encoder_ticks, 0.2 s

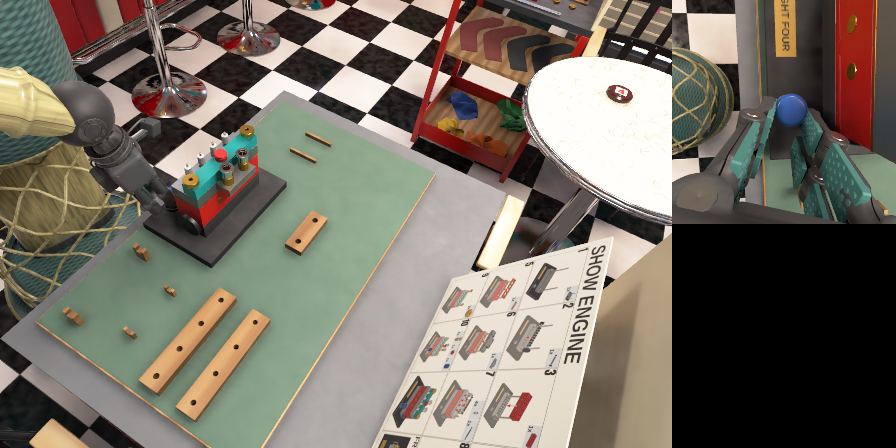R joints 131 18 51 126 114 36 0, 533 90 71, 2 27 -96, 100 -7 0, 26. Torso joints 559. Base. Camera 1085 -102 724, -36 48 -80, 71 70 10
3537,2250,2633,3479,3345,2461,2046,26,559,0,0,2048

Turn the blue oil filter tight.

3616,2178,2570,3507,3320,2371,2311,0,560,0,0,2048
